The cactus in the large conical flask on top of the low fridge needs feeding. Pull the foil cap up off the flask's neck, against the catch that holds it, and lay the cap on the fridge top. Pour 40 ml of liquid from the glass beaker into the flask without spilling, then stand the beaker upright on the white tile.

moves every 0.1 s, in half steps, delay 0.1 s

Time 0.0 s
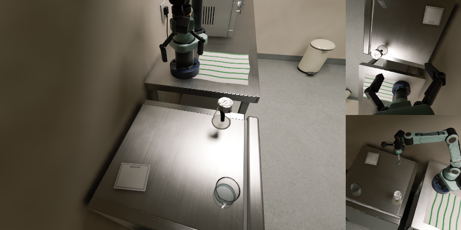C549 R503566358499600498403499474092e501508423

hold
R500502500500498500500
R499514494499494503500
R497534488497484507500
R498560480492470510500
R505582474487456510500e496506489
R518604471482446506500e495510484
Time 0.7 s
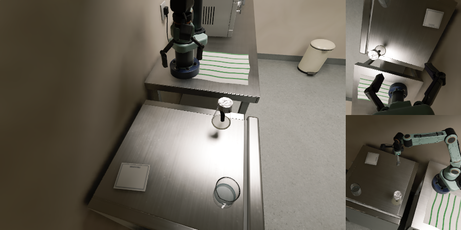C549 R502572355495600495407494463092e500509422

R537620473480440498500e495512480
R562628484477436488500e491514477
R591628500473436479500e491516477
R612618520472440468500e491516477
R624600540472450456500e491516477
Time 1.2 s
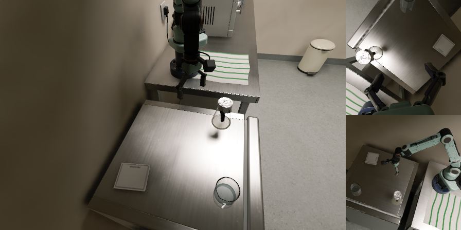C549 R514599351506598479432489427092e499512416

R626576555475462450500e490516480
R619552564480474447500e490516480
R604530561485484451500e491516482
R581514554489492458500e494514485
R560504541492496467500e496510489
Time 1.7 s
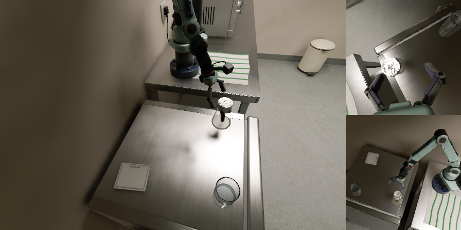C549 R539612363545584469449496414092e497515412

R534500526494498478500
R517500513
R505500504500500496500
hold
hold
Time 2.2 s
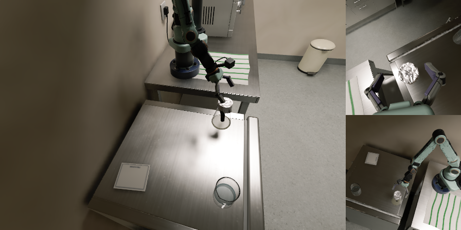C549 R545613368555576467449500414092e497516411

R499510498
R498524497500500500492
R499544494
R500558496500500500484
R501562497
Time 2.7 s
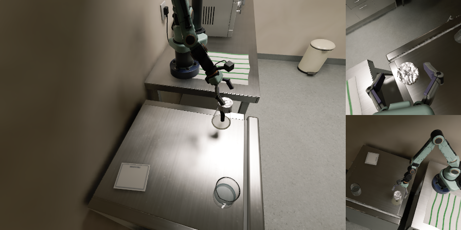C549 R545617367556576467449500414081e496521406

R500556500500500500496
R499540498
R499524498
R500510500
hold
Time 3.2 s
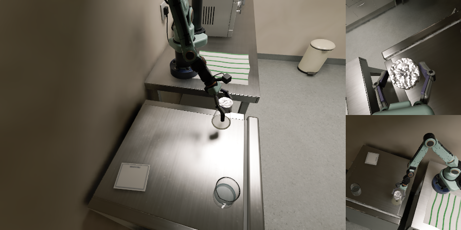C549 R545627367556576467449500414073e495528401

hold
R500500500500500500487
hold
hold
hold
